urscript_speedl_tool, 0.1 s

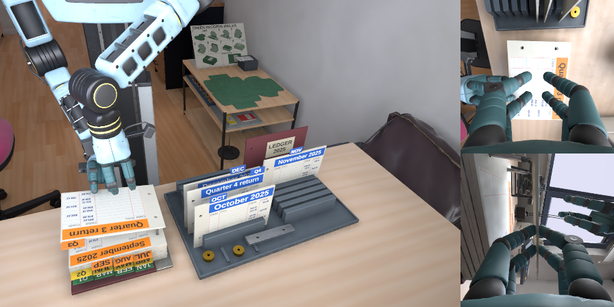R -273 567 598, 35 -8 -93, 10 -99 12, 0, tips 19 -7 130, 19 7 131, -19 6 131, -19 -7 131. L -206 494 552, 8 100 3, 38 0 -93, 16, tips 18 16 131, 19 -16 131, -19 -16 131, -19 16 131. Base. Camera 1438, 4 59 81, 100 -6 0

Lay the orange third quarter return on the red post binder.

speedl(in_tool([0.004, -0.041, -0.005, 0.00, 0.00, 0.00]), a=5) # right
rq_move(255) # right
set_thumb([0.000, 0.000, 0.000]) # right
set_index([0.000, 0.000, 0.000]) # right
set_middle([0.000, 0.000, 0.000]) # right
set_ring([0.000, 0.000, 0.000]) # right
speedl(in_tool([0.000, 0.000, 0.000, 0.00, 0.00, 0.00]), a=5) # left
rq_move(219) # left
set_thumb([0.000, 0.000, 0.000]) # left
set_index([0.000, 0.000, 0.000]) # left
set_middle([0.000, 0.000, 0.000]) # left
set_ring([0.000, 0.000, 0.000]) # left
set_base([0.000, 0.000, 0.00])
